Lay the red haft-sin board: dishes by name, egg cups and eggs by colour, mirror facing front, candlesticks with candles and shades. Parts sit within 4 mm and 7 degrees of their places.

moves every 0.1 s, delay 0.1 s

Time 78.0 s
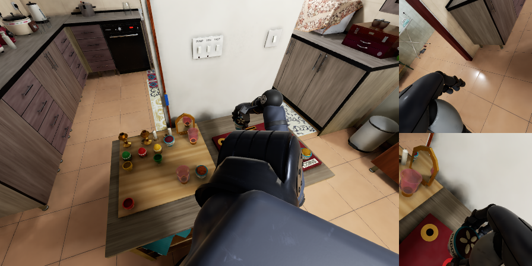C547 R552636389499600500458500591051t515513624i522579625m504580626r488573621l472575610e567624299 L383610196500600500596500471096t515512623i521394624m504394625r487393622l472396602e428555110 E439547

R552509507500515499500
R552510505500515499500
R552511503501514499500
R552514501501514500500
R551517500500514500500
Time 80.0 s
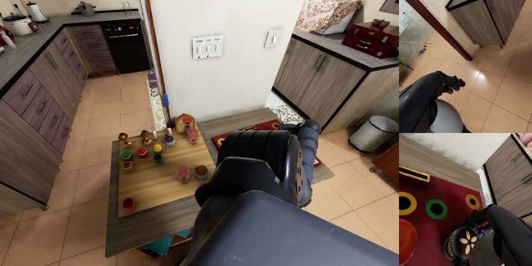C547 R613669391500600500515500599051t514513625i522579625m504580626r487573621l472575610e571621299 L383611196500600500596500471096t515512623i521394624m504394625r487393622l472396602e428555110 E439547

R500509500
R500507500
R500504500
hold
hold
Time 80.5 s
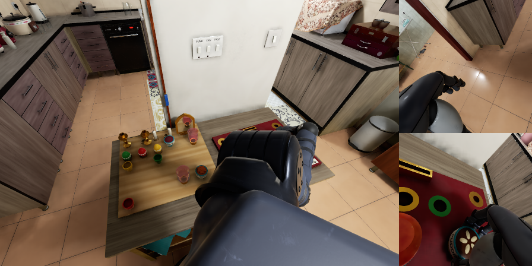C547 R613673391500600500515500599051t515513624i522579626m504580625r487573621l472575610e570621300 L383611196500600500596500471096t515512623i521394624m504394625r487393622l472396602e428555110 E439547

R500500500t501514498i499493499m501494499
Rt500505500i500498500m500498500
Rt500499500i500501500m500501500r500501500l500501500
Rt500498500i500502500m500502500r500503500l500503500
Rt500497500i500503500m500503500r500504500l500504500
Rt500496500i500504500m500504500r500505500l500505500
Rt500492500i500508500m500508500r500514500l500514499
Rt500494500
hold
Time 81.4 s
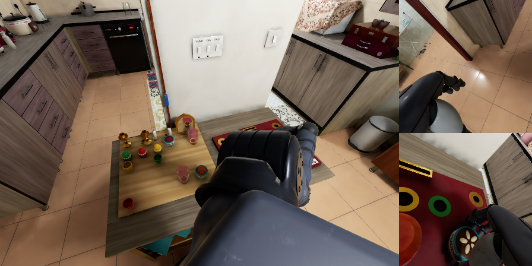C547 R613673391500600500515500599063t514507625i522585626m504585626r487580622l472583610e570621300 L383611196500600500596500471096t515512623i521394624m504394625r487393622l472396602e428555110 E439547

Rm500501500
R500498499t501500500r500501500
R498488499
R495476498500498500500
R483468493500494500500
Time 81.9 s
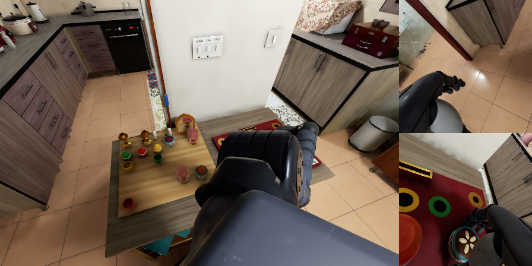C547 R613671391500600500515500599071t515504624i522589626m504590626r487589621l472591609e571621299 L383611196500600500596500471096t515512623i521394624m504394625r487393622l472396602e428555110 E439547

R470466487500490500500
R459472482500486500500
R454481480499484500500
R451489479499483501500e491509478
R449493479500483501500
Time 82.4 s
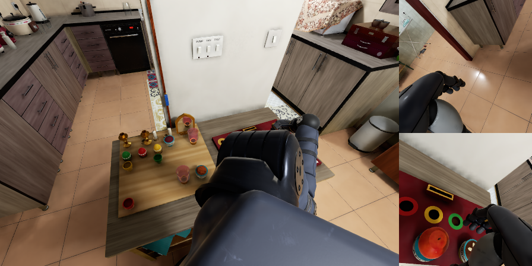C547 R596655384501600500494500600071t515504624i522589626m504590626r487590621l472591609e570624288 L384611196500600500596500471096t515512623i521394624m504394625r487393622l472396602e428555111 E439547

R449497479500482501500
R449499479499482501500
R449499479499482501500
R449499479500482501500
R449500479500483501500e489505486
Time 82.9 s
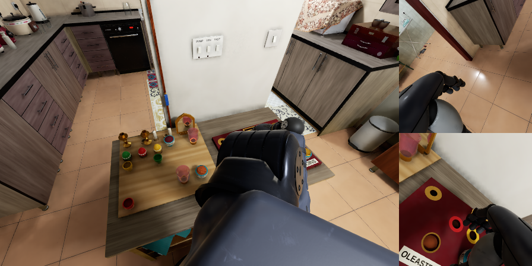C547 R568652372501600500462500592071t515504624i522589626m504590626r487590621l472591609e565627277 L383610196500600500596500471096t515512623i521394624m504394625r487393622l472396602e428555111 E439547

R449500479499483501500e489505488
R449499479499482501500e491503490
R449499479500482500500
R449500479500483500500
R450500479500483501500
